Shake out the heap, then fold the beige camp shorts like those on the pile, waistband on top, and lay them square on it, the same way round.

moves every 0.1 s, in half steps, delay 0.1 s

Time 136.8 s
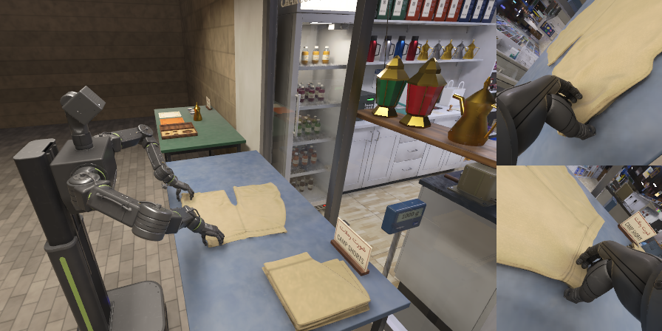C526 R464710483504600501595496531041t513516604i518569605m503570605r489568602l476570592e432626411 L414710571503600500403503477047t512489605i518431605m503429605r490431602l477430592e350631619

R503504499t501515495i500485497m500489499r500491500l500491500 L502504501t502477491i499518496m500513498r499510500l500510500
R503502499t500499502i500492499m500493500r500490500l500490500 L502502501t500495499i500511498r500513500l500512500
Rt499492505i500497501m500497501r500492500l500493500 Lt499506504i500505500m500504501r500510500l500510500
R502502501t498489505i500500501m500500501r500497500l500498500 L502502501t499510504i500502500m500500501r500504500l500503500
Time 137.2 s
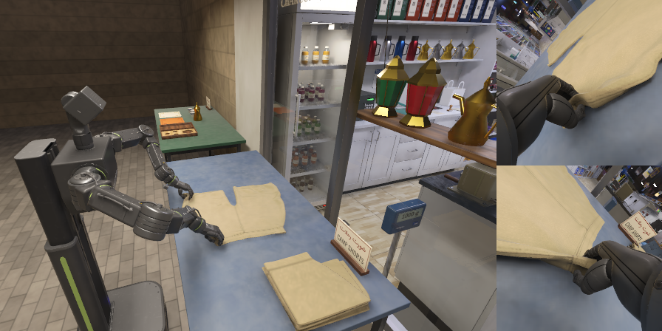C526 R465710483504600501595496531002t515541597i517554603m503557603r489559602l476561592e433627411 L415710571504600501403504477001t515459597i517446604m503444603r489440603l477439592e350631619

R502502501t498487504i500504501m500502501r500502500l500502500 L504502499t498514505i500497501m500498502r500499499l500498500
R504502501t499485503i501506501m500503501r500504500l501504500 L504502499t499516504i500493501m500495501r500496499l500495500
R504502501t499491502i501504502m500501502r500501500l501501500 L504502499t499511503i500495502m500497502r500498500l500498500
R506502502i501504502 L504502501i501496502
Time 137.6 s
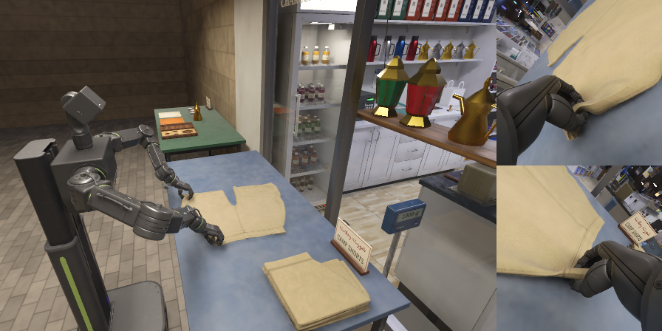C526 R465710483504600501595496531015t513528603i517554604m503557604r489557602l476559592e433626411 L416710572504600501403504477012t513471602i517447604m503445604r489443602l477441592e350631619

Rt500502500i500502501r500497500l500498500 L504502501t500500501i501499501m500501501r500502500l500503500
R506504502t501508499i500499500m500499500r500495500l500494500 L504504501t500493499i500502500r500506500l500506500
Rt502523492i499490497m500495498r500495500 L506504502t502478493i499509497m500504498r500506500l500506500e511492498
R506504502t504535483i499483494m500491497r500496500l500495500 Lt504466484i499517494m500508497r500505500l500505500e511492498
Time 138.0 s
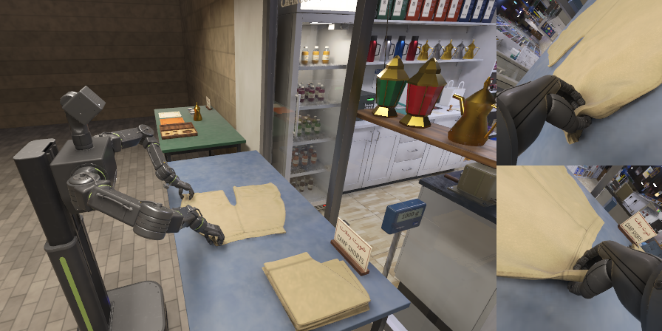C526 R466710483504600501595496531018t513524604i518554605m503556605r489556602l477558592e433626412 L417710572504600501403504477019t513477604i518445605m503444605r489444602l477443592e351631619

Rt505533480i499481492m500490497r500497500 L504502501t505466479i499520491m500510496
R503502499t504526483i500482492r500497500l500497500 L502500501t504473482m500508497r500502500l500502500
R503502499t505527483i501481492m501492497r500497500l500497500 L504500501t504473482i500519492m500507498r500502500l500502500
R504502499i503480492m501491497r500497500l500497500 Lt505473482m501507498r500502500l500502500
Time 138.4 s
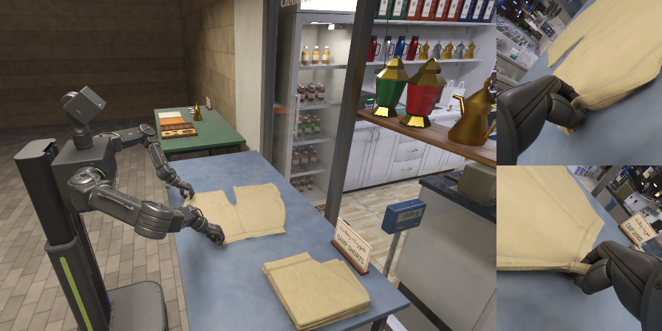C526 R467710484504600501595496531000t512538600i513550604m503551603r489551602l477553592e433626412 L418710572504600500403504478000t513462600i516449604m503450603r489450602l477448592e352630619

R504502499t505527482i501479491r500497500l500497500 L504502499t505472481i501521491m501508497r500502500l500503500
R504502501t504528481m500489496r500497500 L504502501i502522491m501508497r500502500
R506504502t504529480i497478490l500498500 L506502502t505472480m500509496r500502500l500502500
Rr500498500 Lt505471480i501523490r500502500
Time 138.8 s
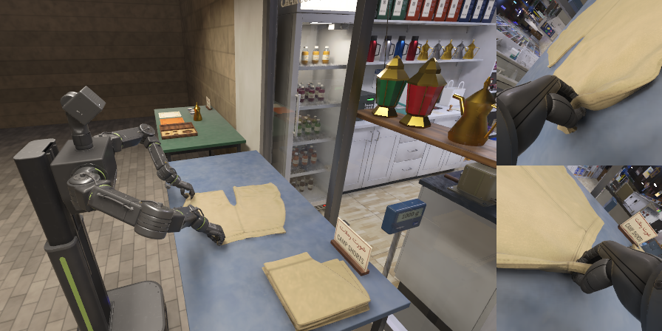C526 R468709484504600501595496531000t514538601i518551605m504550604r489548603l477549592e433626412 L418710572504600500403504477000t513461601i516449604m504451603r489452602l477451592e353630619

Rm500489496l500498500 Lm500509496l500502500
Rt505530479i499477489r500498500
Ri499476489m501489495 Lt505470479i500524489m501510496r500501500
Rt505531479l500499500 L499502497
Rm501489495r500499499 Lr500501500
Rr500499499 Lt505469479r500501500l499501500
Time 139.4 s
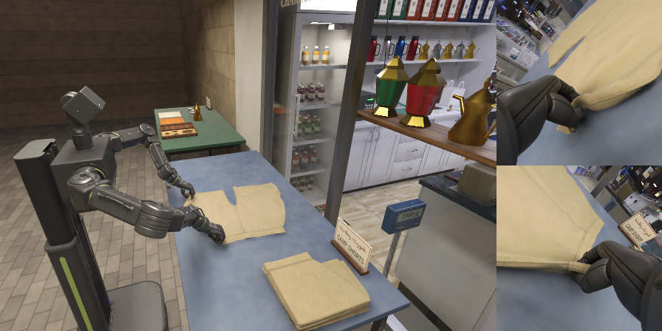C526 R468709484504600501595496531000t514538601i518550605m504549604r489545603l477546592e433626413 L419710572504600501403504477000t514462601i517449605m503452604r489454602l477453592e353630619

Ri498476488m501488495
Rt505532478r500499500l500499500 Lr500501500l500501500
Lt505469478i499525488m501510495r500502500
R500504500e502498505 L501502498
R502498501i498475488r500499500e503490503 L506492500
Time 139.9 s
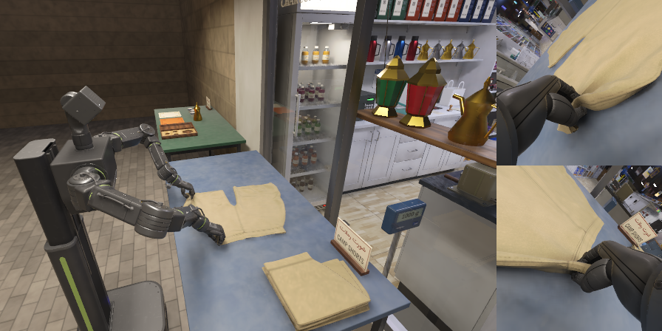C526 R468709484504600501595496531000t514538601i518550605m505549605r489544602l477545592e433626413 L419710572504600501403504477000t514461601i517449605m503452604r489455602l477454592e353630619

R508490503 L514482503
R514482503 L525466507
R519472505m499487494l500499500 L535452509
R525462507t505533477r500499500 L545438512i498526488m501510495
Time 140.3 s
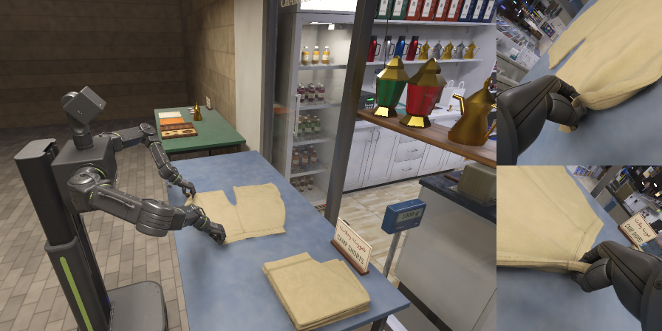C526 R469708484503600501595497531000t514538602i518550606m505549605r489543602l477545592e434625413 L421708573503600501403503477000t515461601i518448605m503452604r489456602l477454592e353628619

R533456510 L555428513l500501500
R539450510i498474487 L566418518
R545446512r500499500 L573412520t504469478i498527487
R548442513m502487494l500499500e507464515 L579406522r500501500e533442484
